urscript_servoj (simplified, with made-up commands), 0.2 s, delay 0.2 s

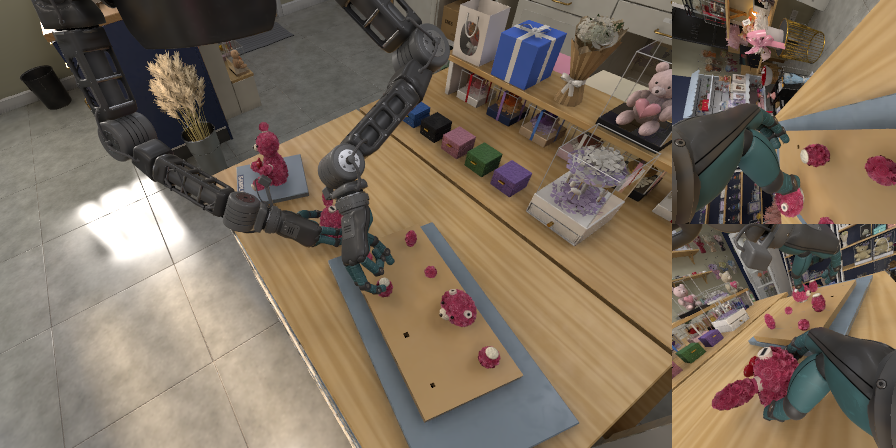R joints 16 4 -56 73 71 -32 1, 364 210 37, -44 68 -58, 83 55 1, 75, tips 17 5 125, 25 95 125, 7 97 125, -10 43 55. L joints 23 46 -49 104 -3 -58 14, 573 294 116, 35 58 -73, -85 52 1, 50, tips 15 -14 124, 24 -79 125, 6 -79 125, -10 -40 66. Torso joints 439. Base. Camera 929 211 729, -63 1 -78, 13 99 -9
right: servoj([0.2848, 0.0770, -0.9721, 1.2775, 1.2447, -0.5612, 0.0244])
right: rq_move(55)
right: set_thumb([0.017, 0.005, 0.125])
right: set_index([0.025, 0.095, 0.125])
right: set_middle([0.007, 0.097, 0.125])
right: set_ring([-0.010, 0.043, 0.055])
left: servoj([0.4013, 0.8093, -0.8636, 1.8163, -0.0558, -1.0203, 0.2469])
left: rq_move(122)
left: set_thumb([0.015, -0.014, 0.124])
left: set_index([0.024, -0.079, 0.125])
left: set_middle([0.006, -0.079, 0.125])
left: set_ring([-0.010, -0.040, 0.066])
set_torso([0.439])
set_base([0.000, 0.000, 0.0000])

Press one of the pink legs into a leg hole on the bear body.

right: servoj([0.2824, 0.0781, -0.9726, 1.2755, 1.2449, -0.5597, 0.0214])
right: rq_move(95)
right: set_thumb([0.019, 0.060, 0.109])
right: set_index([0.022, 0.064, 0.124])
right: set_middle([0.006, 0.067, 0.121])
right: set_ring([-0.010, 0.043, 0.056])
left: servoj([0.3858, 0.7842, -0.8944, 1.7435, -0.1193, -0.9601, 0.3023])
left: set_ring([-0.010, -0.040, 0.067])
set_base([0.000, 0.000, 0.0001])
